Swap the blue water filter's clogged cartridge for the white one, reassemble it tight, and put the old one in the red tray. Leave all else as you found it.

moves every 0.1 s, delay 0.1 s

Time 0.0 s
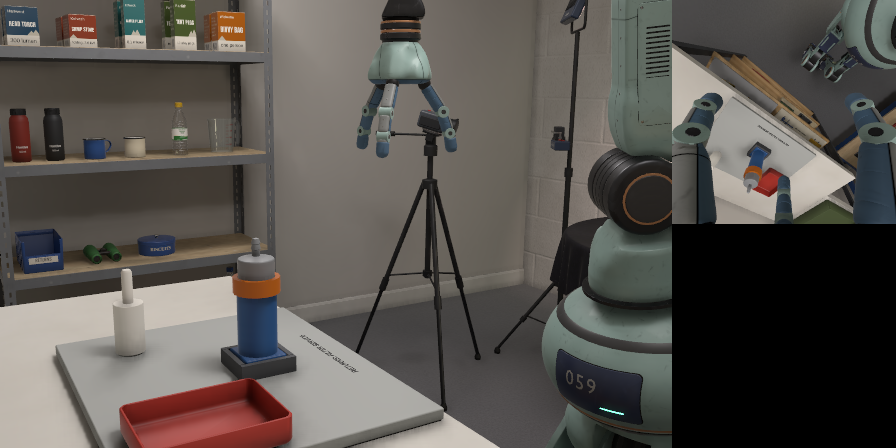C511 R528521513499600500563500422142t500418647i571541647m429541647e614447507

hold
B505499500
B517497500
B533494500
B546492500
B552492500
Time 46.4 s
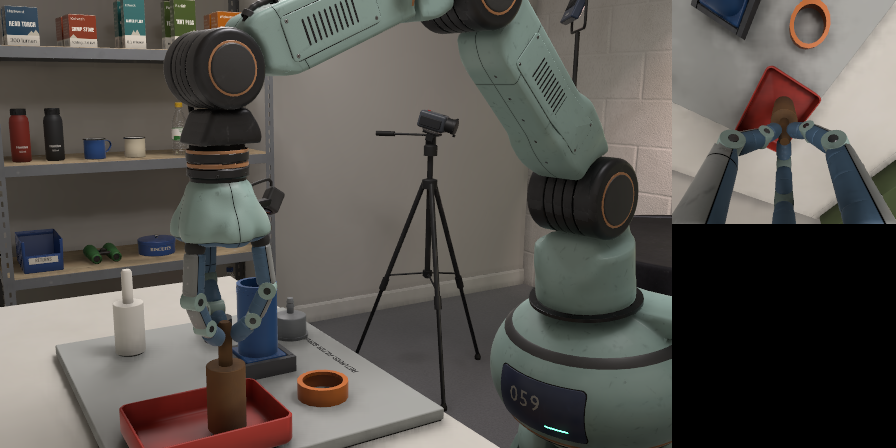C511 R476560414500600500551500414009t500488646i511506646m489506646e543472463

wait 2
R500501500t500509496i488494493m512492493
R500500500t500503499i496498498m504497498
Rt500499500i501500500m499501500
R500497500t500497500i503502500m497502500
R500485500t500495500i504502500m496502500
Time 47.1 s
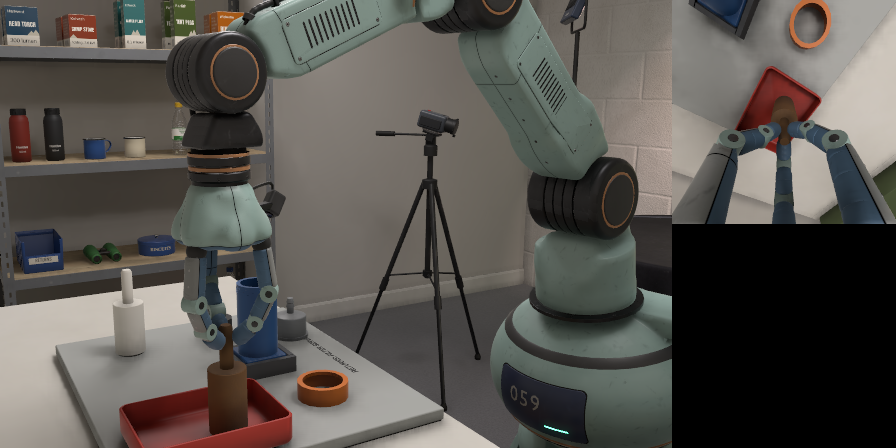C511 R476560414500600500551500414011t500487647i512507647m488507647e543472463

R498472502t500490500i509505500m492505500
R491467512t500492500i507504500m493504500
R482470525i504503500m495503500
R474482536m498501500
R470494542
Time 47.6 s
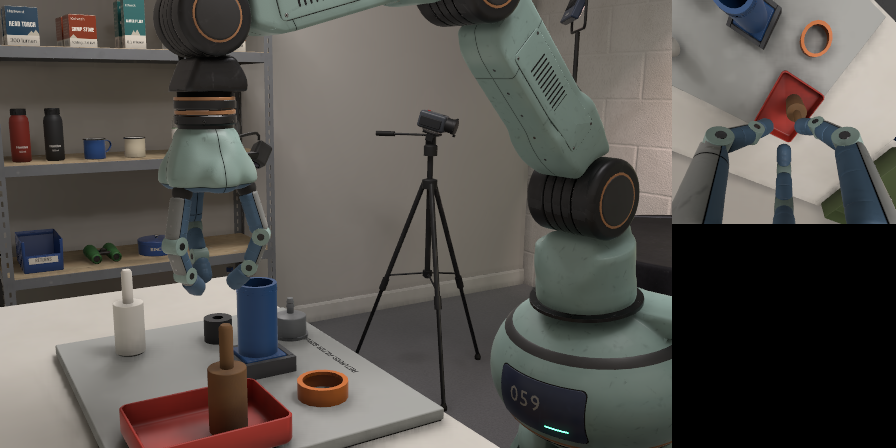C511 R470546422500600499551500414030t500477647i520511646m480511647e543470466

R468500543
R468501544
R467501545
R468501545
R468500544
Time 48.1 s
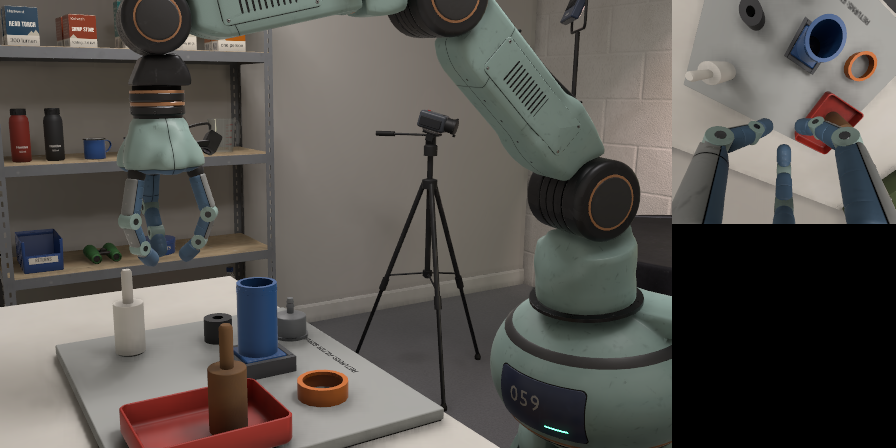C511 R453545445500600499551499414030t500477647i520512646m480511647e535473474

R467500544
R468503544
R470507541
R478515530
R488520518
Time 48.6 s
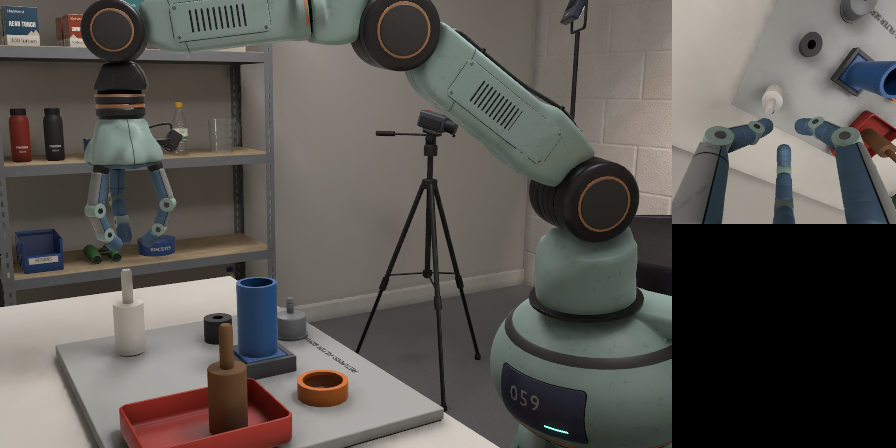C511 R437547468500600500551499414030t500477647i520512646m480511647e523483483

R495514507
R499505502
R500501500
hold
R500502500
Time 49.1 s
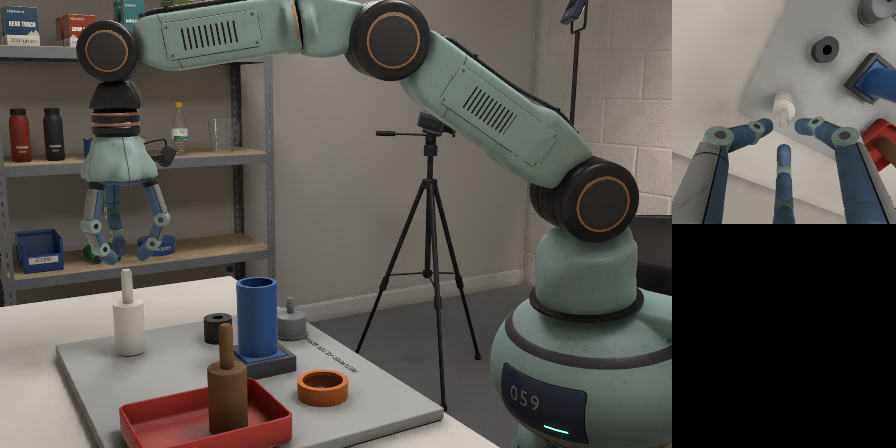C511 R434552472500600500551500414030t500477647i520512646m480511647e520486485

R500510500
R501519500
R501520500
R501515500
R500508500
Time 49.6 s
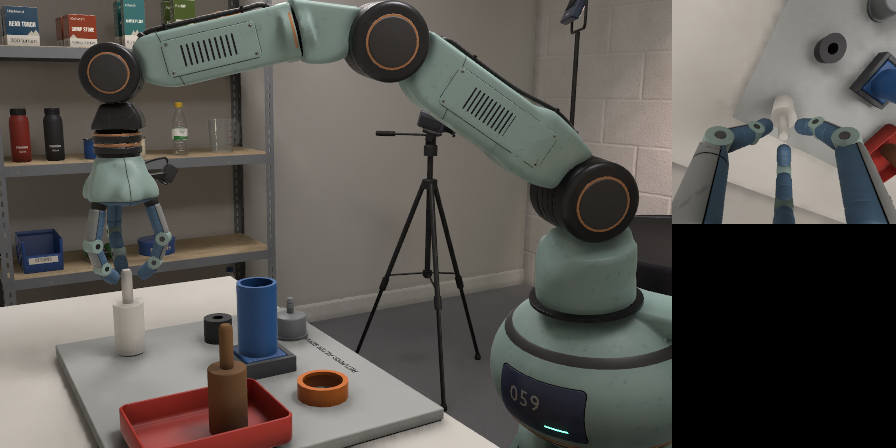C511 R435559472500600500551500414030t500477647i520512646m480511647e520486485

R500503500
hold
hold
Rt500505500i496498500m505497500
hold
Rt500505500i496497500
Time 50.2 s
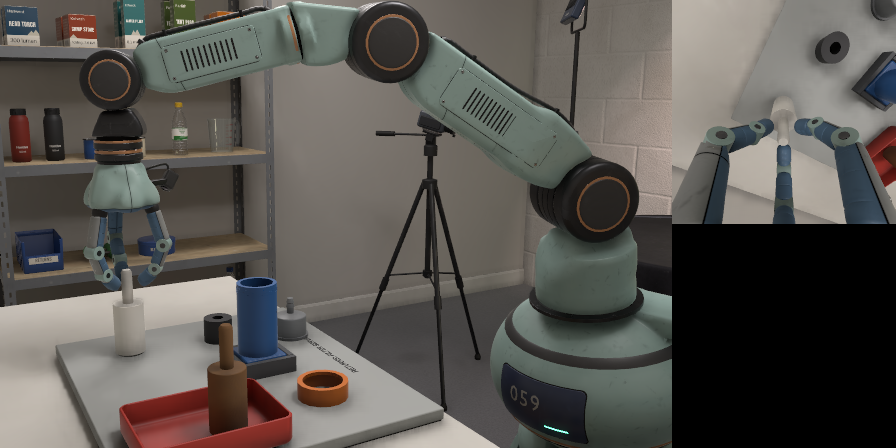C511 R435561472500600500551500414026t500479647i518511647m482510647e520486484

Rt500505500i496497500m505497500
Rt500505500i496497500m505497500
Rt500505500i496498500m505497500
Rt500505500i496498500m505497500
Rt500500499i496498500m501499500
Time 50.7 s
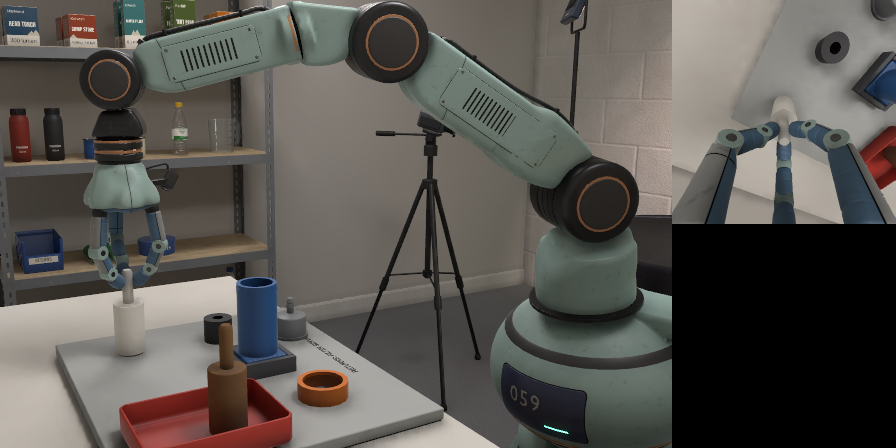C511 R435561472500600500551500414012t500486647i513507647m488507647e520486484

Rt500503499i497498499m504498498
Rt500508496i491495495m510494494
Rt500511495i489494493m514492492
Ri489494493m513493492
R500498500
R500490500m512493493
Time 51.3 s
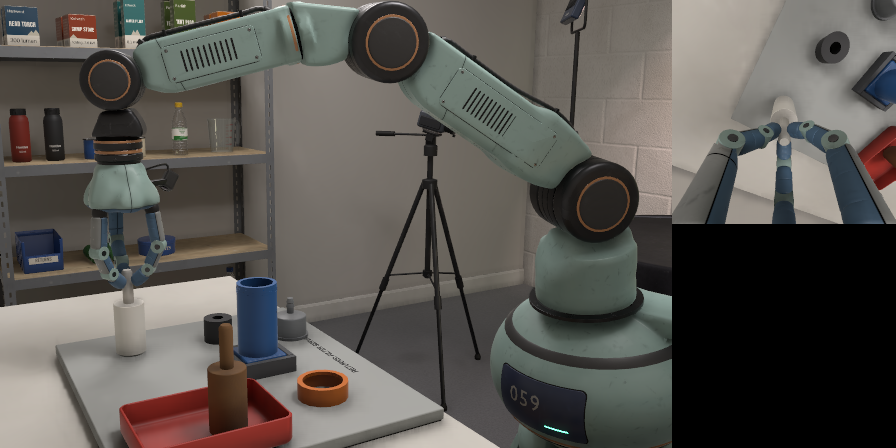C511 R435561472500600500551500414009t500488646i511506646m490506647e520486484

R500479500
R500466500
R501457500
R505452499t500510495i487493493m513492492
R511452497t500512494i486492491m515491491
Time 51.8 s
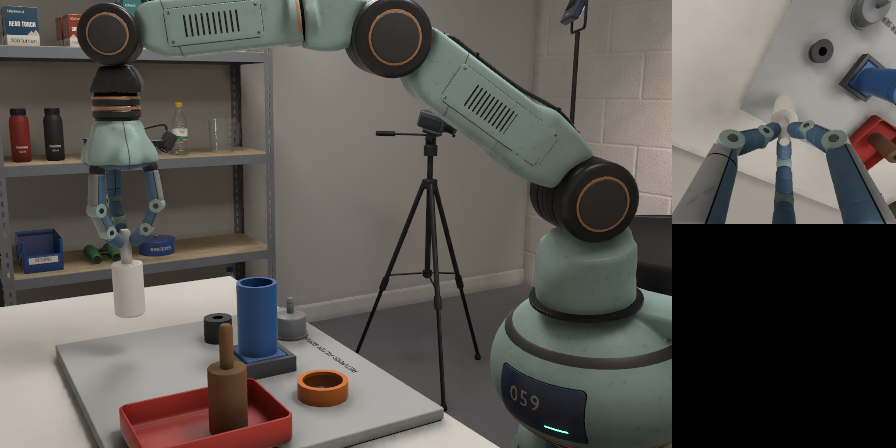C511 R436542471500600500551500414009t500488646i511506646m490506647e521484485

R521456494t500513493i484491490m516490489
R530464491
R540478489
R546491487m516490490
R548497487
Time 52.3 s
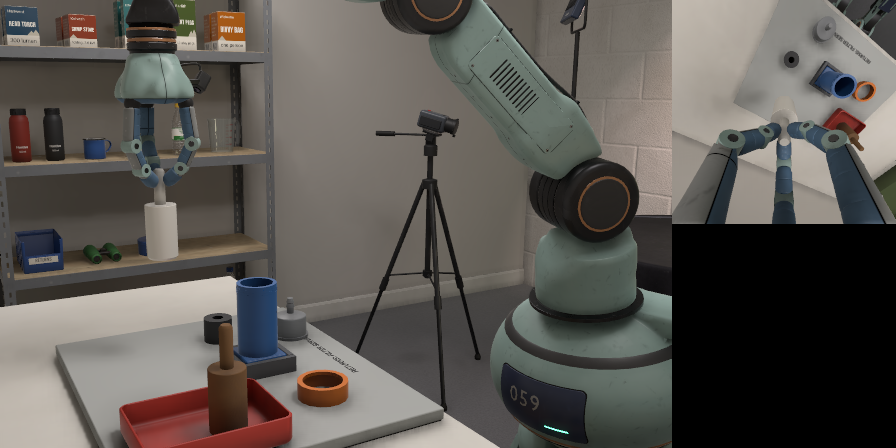C511 R451527467499600500551500414008t500488646i511506646m490506646e533471484

R548499486
R546501487
R543502488
R533504491
R521506494
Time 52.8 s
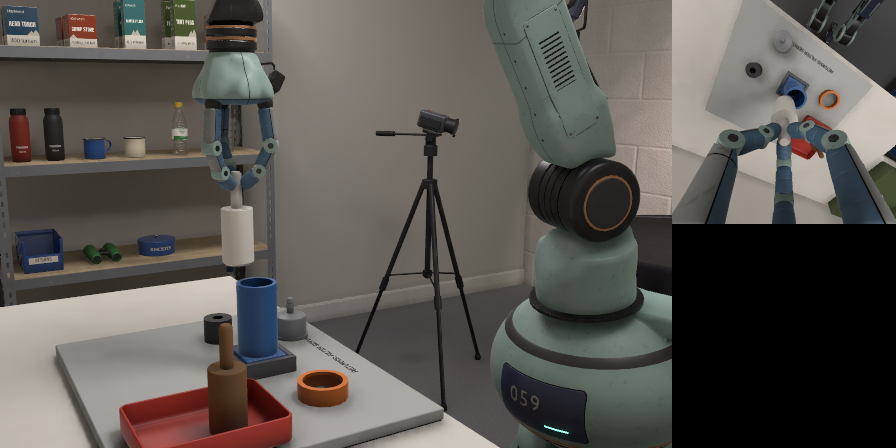C511 R475527460499600500551500414008t500488646i511506646m490506647e556456485

R509507497
R503507499
R501504500
R500501500
hold
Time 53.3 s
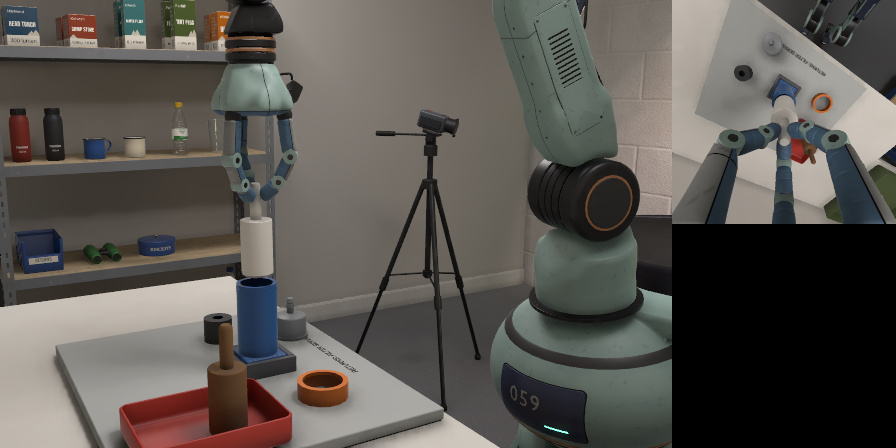C511 R479531459500600500551500414008t500488646i511506646m490506647e560454485

hold
R499504499
R499507499
R499508500
R500509500
R500514500
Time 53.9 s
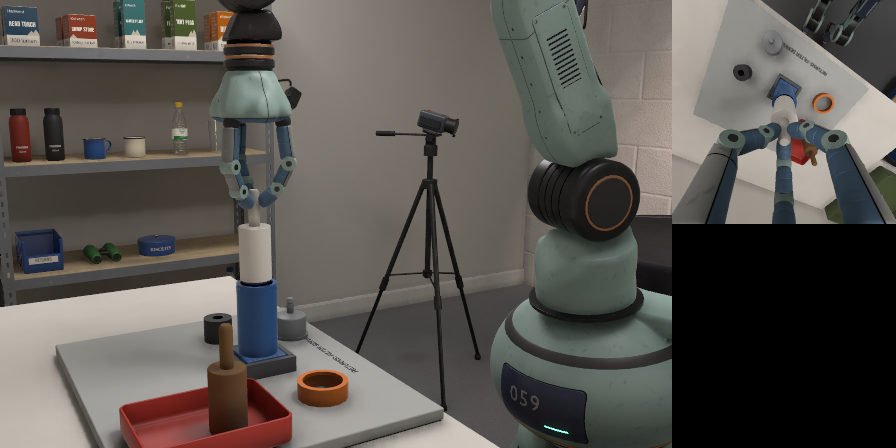C511 R479533459500600500551500414008t500488646i511506646m490506647e559455485

R500519500
R500524500
R501528500
R501530500
R500528500
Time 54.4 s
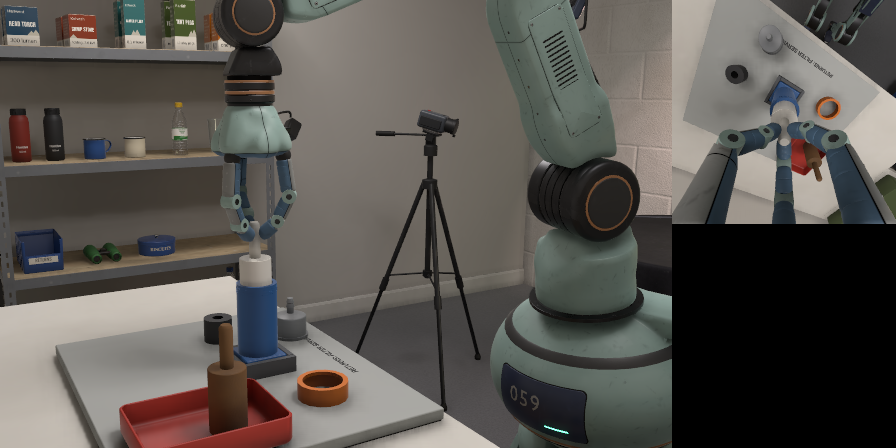C511 R479544459500600500551500414008t500488646i511506646m490506647e557456484

R500523500
R500517500
R500509500
hold
hold
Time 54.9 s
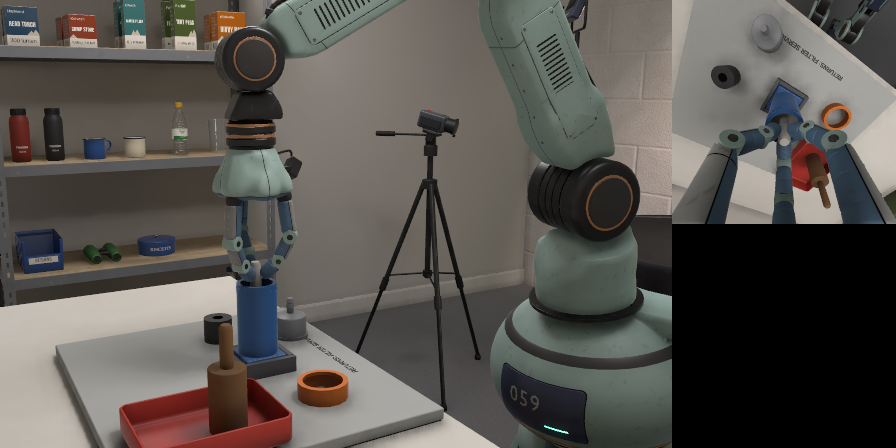C511 R478555459500600500551500414008t500488646i511506646m490506647e554458483

hold
R500499500t500506497i492495495m508495495
Rt500499500i499500500m501500500
R500498500t500498500i502501500m498501500
R500496500t500496500i503502500m497502500
R500486500t500490499i509505499m490506499
R498477503t500478500i519511500m480511500
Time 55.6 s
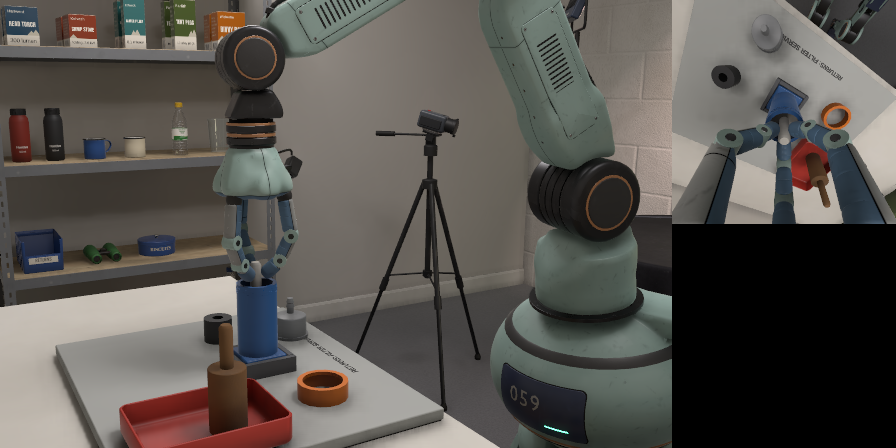C511 R478554459500600500551500414014t500485647i513507646m488507647e554457483

R490477516t500482500i516510500m483510500
R480483530
R474493538i504502500
R473504540
R476519536
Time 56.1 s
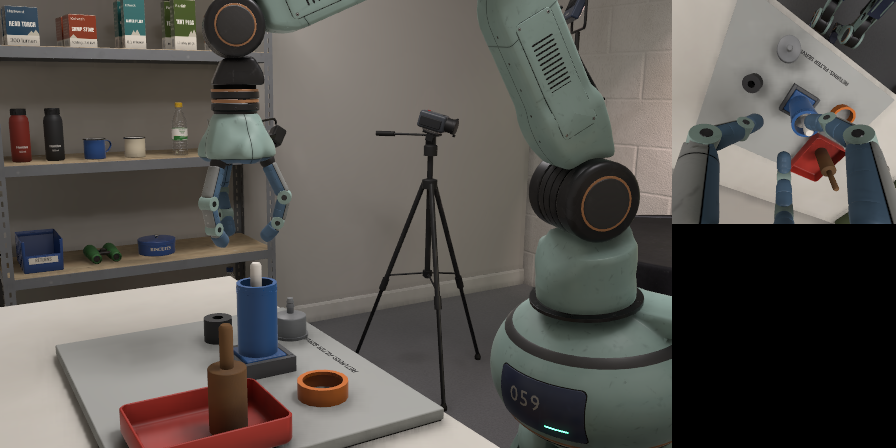C511 R471545470500600500551500414054t500465646i530518646m469518647e552458486

R481532528
R487541519
R493544511
R497539506
R499530502
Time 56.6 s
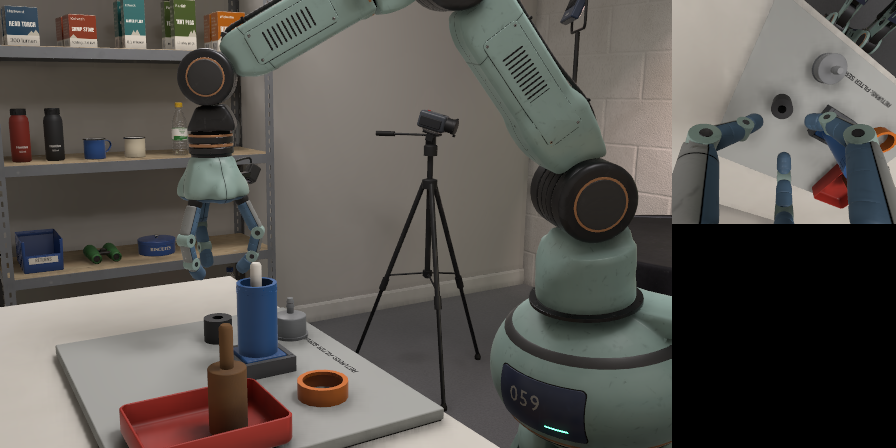C511 R462562483500600500551500414055t500465646i530517646m469518647e541464489

R500516500
R501505500
hold
R500500500
R500502500
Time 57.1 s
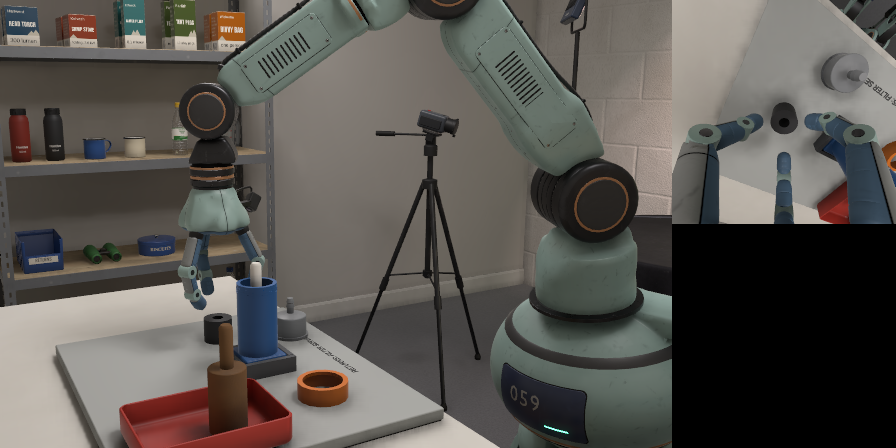C511 R462570484500600500551500414055t500465646i530517646m469518647e538466489

R500510499
R500518499
R500518499
R501514500
R501508500
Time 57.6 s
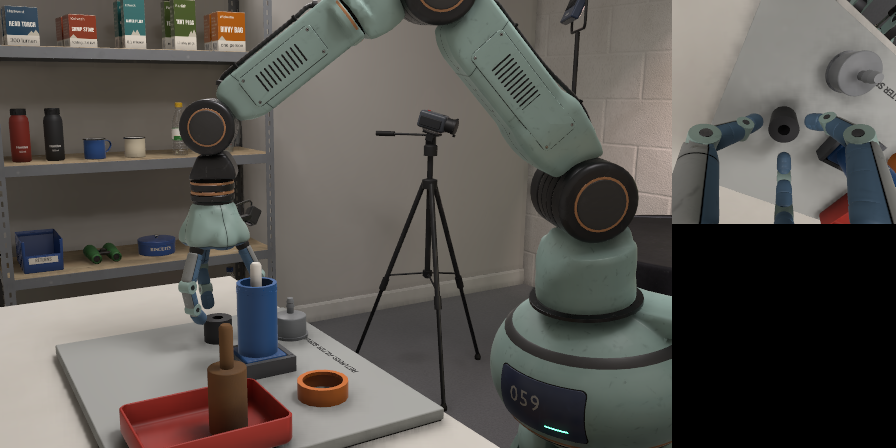C511 R462576484500600500551500414055t500465646i530517646m469518647e535468488

R500503500
hold
hold
Rt500504500i496498500m504497500
hold
Rt500504500m504498500
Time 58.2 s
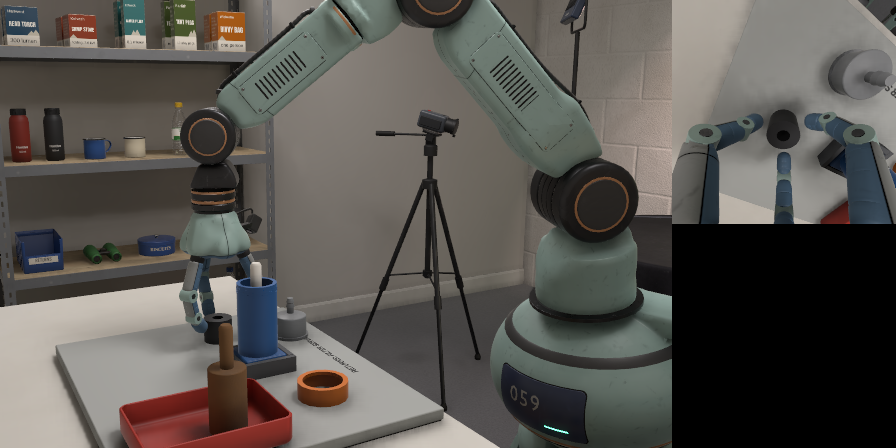C511 R462579484500600500551500414054t500465646i530517646m469518647e535469488

Rt500504500i496498500m505498500
Rt500504500i496498500m505498500
Rt500504500i496498500m504498500
Rt500504500i496498500m504497500
Rt500504500i496498500m504497500
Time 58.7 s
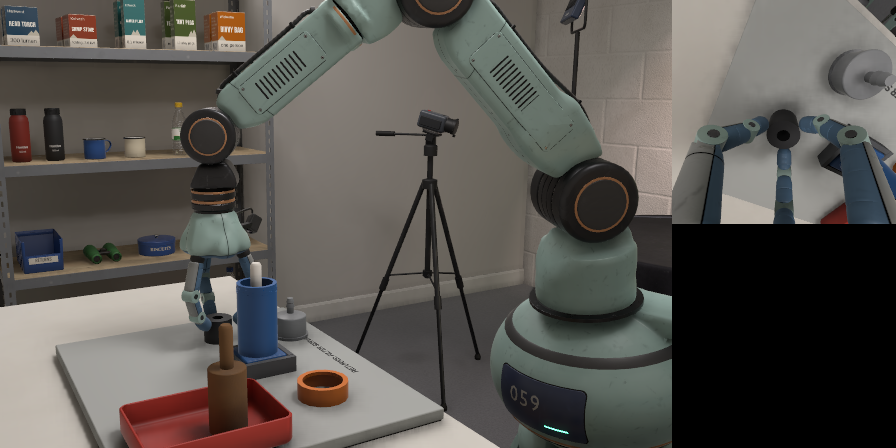C511 R462578484500600500551500414039t500472646i524514646m476514647e535469488

Rt500502500i496498500m502499500
Rt500502499i497498499m504498498
Rt500507497i491494496m510494495
Rt500512495i485491492m516491492
R500498500t500511496i487492494m514492494
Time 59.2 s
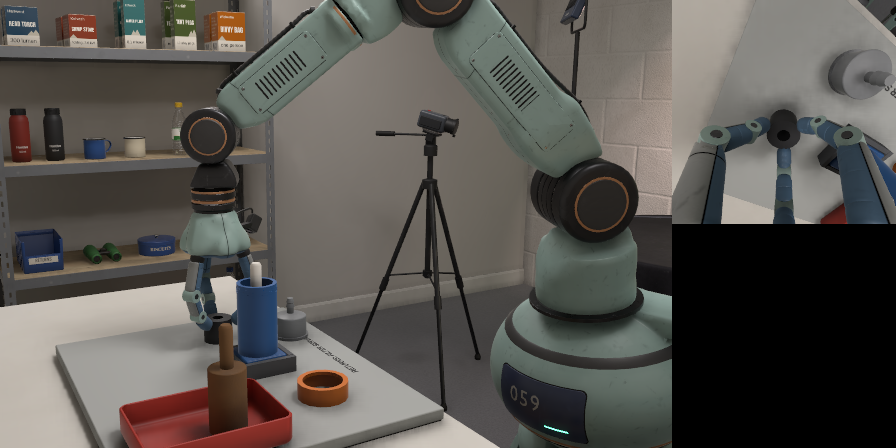C511 R462578484500600500551500414035t500474646i522513647m478513646e535469488

R500490500
R500480500t500508497i490494496m511494496
R500467500
R501458499
R502453497
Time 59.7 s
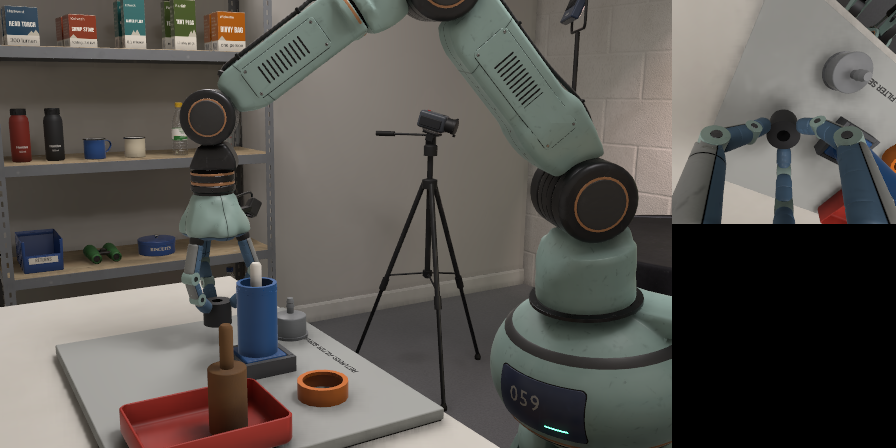C511 R462568484500600500551500414034t500475646i521512646m479512646e540465489

R504452494t500509497i489494495m512493495
R506453490t500510496i488493494m514492494
R510457484t500512496i486492494m515492493
R517468475t500512495i486491493m516491492
R523480467
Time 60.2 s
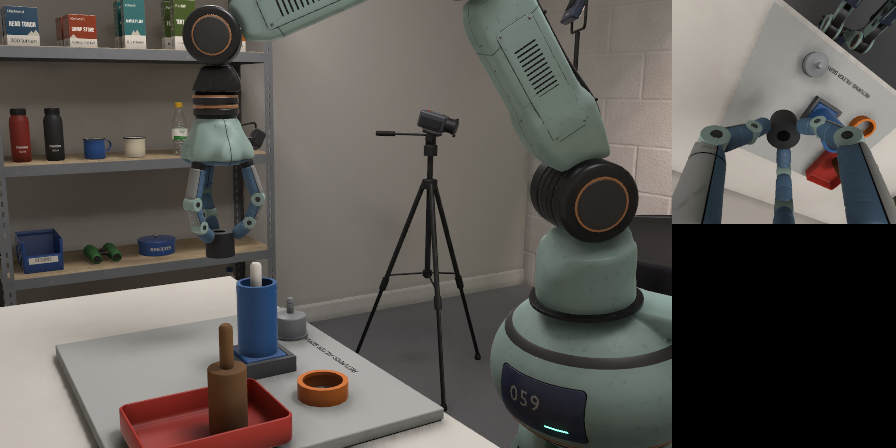C511 R465545479499600500551500414033t500475646i521512646m479512646e548459488

R525491463t500508497i491494496m511494495
R524499465m511494496
R518503473t500509497i490494495m512494495
R512505482
R506506490i488493495m512493495
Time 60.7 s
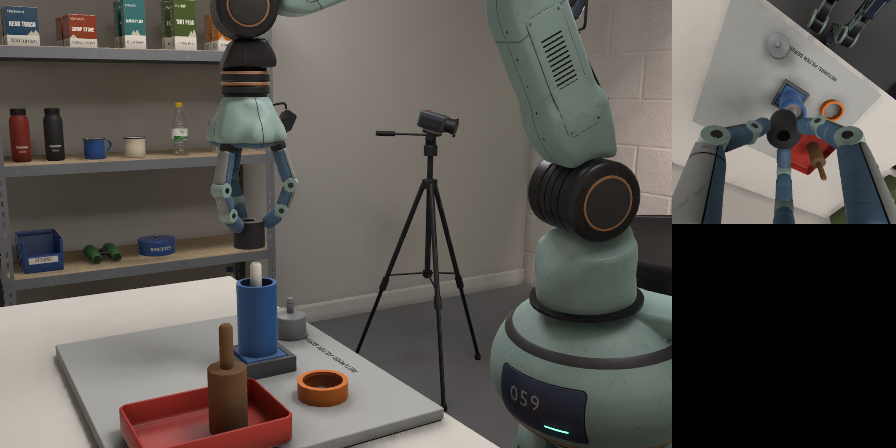C511 R478540461500600500551500414034t500475646i521512646m479512646e558455485

R503507496t500508497i490494496m511494495
hold
hold
hold
R499502500
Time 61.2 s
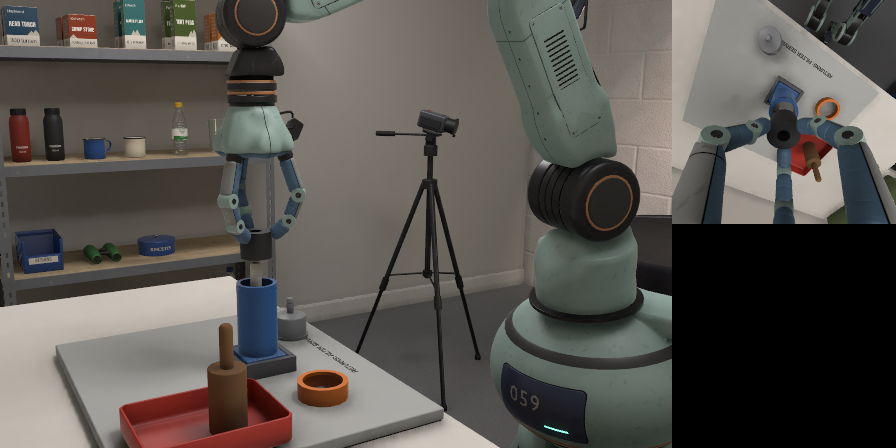C511 R479543459500600500551500414034t500475646i521512646m479512646e558455484

R499504500
R500505500
R500507500
R500510500
R500512500
